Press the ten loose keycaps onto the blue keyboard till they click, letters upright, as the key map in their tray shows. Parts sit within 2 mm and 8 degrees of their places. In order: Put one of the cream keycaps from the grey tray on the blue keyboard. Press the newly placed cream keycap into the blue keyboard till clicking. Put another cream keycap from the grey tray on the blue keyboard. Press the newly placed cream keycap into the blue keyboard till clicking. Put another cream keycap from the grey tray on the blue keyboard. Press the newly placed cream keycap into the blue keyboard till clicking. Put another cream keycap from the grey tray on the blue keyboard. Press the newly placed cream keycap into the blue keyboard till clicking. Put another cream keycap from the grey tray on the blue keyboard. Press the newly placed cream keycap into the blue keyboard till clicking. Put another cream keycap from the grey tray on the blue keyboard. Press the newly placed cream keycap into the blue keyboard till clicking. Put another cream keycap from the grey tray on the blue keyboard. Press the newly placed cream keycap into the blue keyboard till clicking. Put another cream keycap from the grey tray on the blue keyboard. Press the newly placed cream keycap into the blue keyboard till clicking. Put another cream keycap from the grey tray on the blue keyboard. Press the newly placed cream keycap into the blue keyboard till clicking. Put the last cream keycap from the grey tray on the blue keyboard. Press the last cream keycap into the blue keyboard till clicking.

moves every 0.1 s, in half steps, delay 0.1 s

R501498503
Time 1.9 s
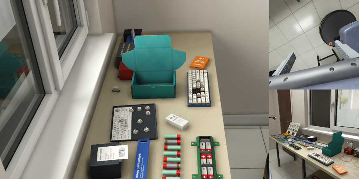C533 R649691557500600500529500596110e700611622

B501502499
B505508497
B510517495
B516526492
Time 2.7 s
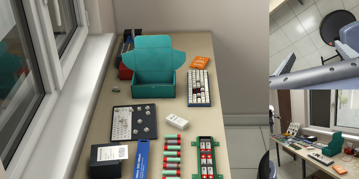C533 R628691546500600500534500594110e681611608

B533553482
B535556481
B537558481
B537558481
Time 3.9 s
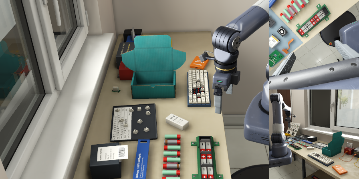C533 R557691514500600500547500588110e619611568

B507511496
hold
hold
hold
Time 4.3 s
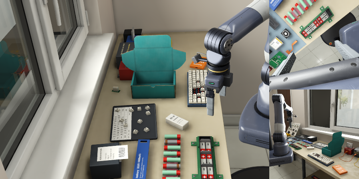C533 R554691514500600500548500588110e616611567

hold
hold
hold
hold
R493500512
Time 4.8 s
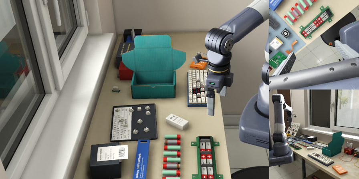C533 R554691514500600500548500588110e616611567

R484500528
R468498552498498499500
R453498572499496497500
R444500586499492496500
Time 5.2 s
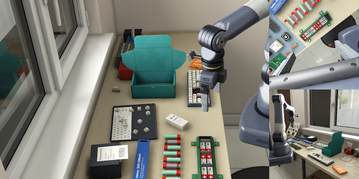C533 R547691523501600499547501589110e615611568

R439500593498488493500
R440498595496484492500
R439500597496484492500
R438502597498484493500
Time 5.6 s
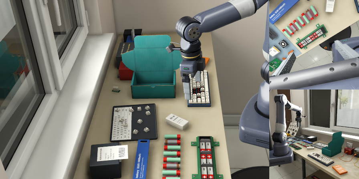C533 R536691541506600497538501592110e611612569

R441508593498486493500
R441520593498486493500
R444536590498484493500
R451558578500484494500
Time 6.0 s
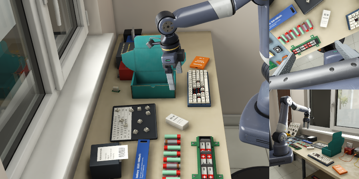C533 R521696563513599496526501596110e594616572

R459576566501484492500
R472588547499486491500
R484592533498486493500
R491584520499488496500
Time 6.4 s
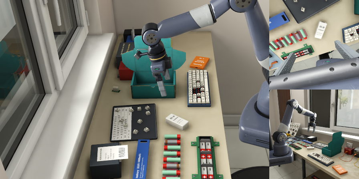C533 R514714574520598496515500599110e579623575

R497566509501492496500
R501542504501496498500
R502522501
R502510501
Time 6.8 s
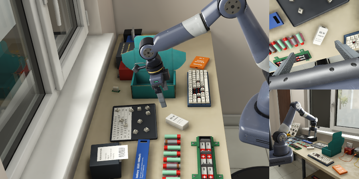C533 R513725575522597497511500599110e574626576

hold
hold
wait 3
R504496501
hold
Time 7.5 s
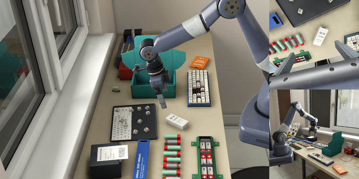C533 R513725575522598498512500599110e574626576

hold
hold
R492498504
R478498503
R454500505500498500500
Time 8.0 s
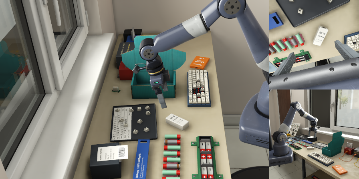C533 R513725575522598498512500599110e573626576

R434500506
R423500506
R421500508
R434506506
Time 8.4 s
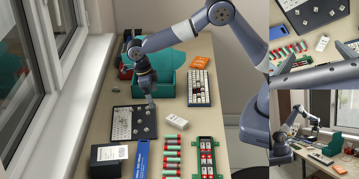C533 R499725576522597498511500599110e564634576

R449510505
R470510502499498502500
R489508502
hold
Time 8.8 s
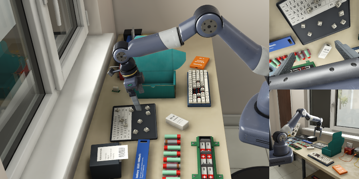C533 R487727577522597498510500599110e555643577

hold
hold
R502498501
R501500498500500500460
R496506492500500500460
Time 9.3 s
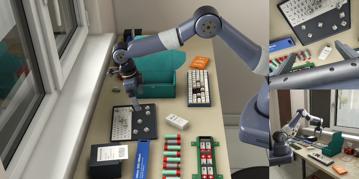C533 R487728577522598498510500600110e554644577

R493516485500502500460
R485540476500508500460
R479564469500516500460
R484582475499530502460
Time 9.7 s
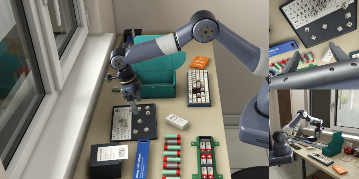C533 R484734573522597497514500599076e552647575

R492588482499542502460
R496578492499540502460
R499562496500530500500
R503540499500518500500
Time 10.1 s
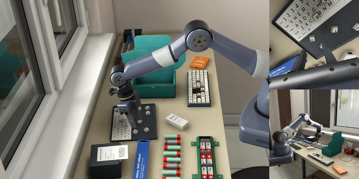C533 R482752569520598491540500592040e546656575

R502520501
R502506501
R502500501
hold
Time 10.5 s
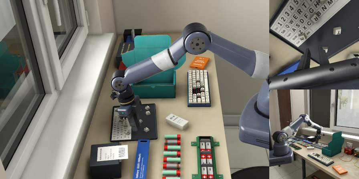C533 R482756569520597490545500590023e544659575

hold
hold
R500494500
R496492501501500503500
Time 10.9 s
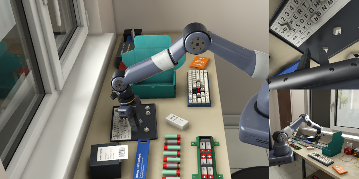C533 R482756569520597490544500590023e544659575

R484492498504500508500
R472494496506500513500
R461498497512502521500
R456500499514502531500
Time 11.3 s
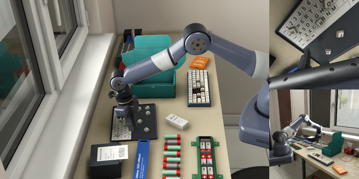C533 R477755569513599494545500589023e544659574

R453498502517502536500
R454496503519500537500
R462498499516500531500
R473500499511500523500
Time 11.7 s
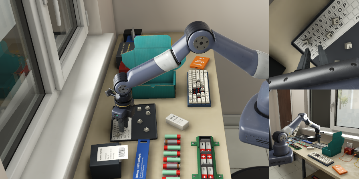C533 R466755569486599507546500589023e547655570

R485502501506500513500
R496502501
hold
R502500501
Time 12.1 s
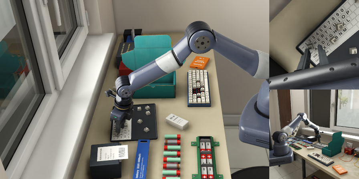C533 R463756569480598510546500589023e547655569

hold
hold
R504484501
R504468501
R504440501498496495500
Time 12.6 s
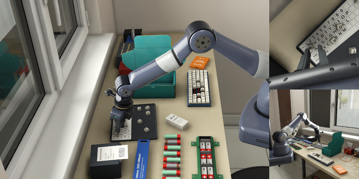C533 R463753569480598510546500589023e548653569

R508416501494490487540
R520400503491480478540
R538400507488470468540
R562420516486466461540
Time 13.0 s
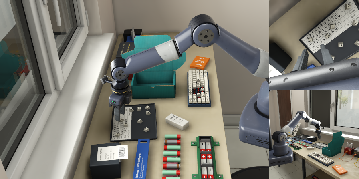C533 R466736569491600504536499593040e550649571

R582442527489466460540
R581470529493472468540
R571488528496480475540
R548498520497488484538
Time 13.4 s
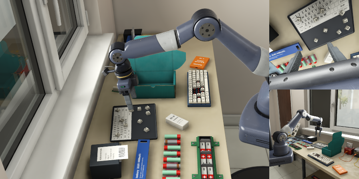C533 R483726575519598498512500599081e554645576

R526502511
R512502507
hold
hold
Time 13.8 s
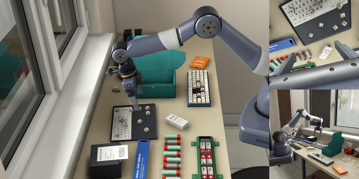C533 R486727576521598497510500599110e554644577

hold
R491502497500500500460
R476508489502502501460
R451516478502506507460
R428526470502510513460
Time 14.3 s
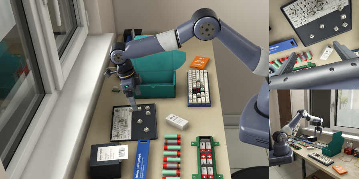C533 R483728575521598498511500599097e552647576

R413544469504520525460
R417562472507528534460
R434576483509532539460
R453584489514532539462
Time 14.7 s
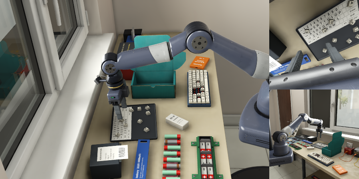C533 R466737569505600499524499597061e545657572

R474576497513528534500
R487560502510520525500
R497538503505512515500
R502522501
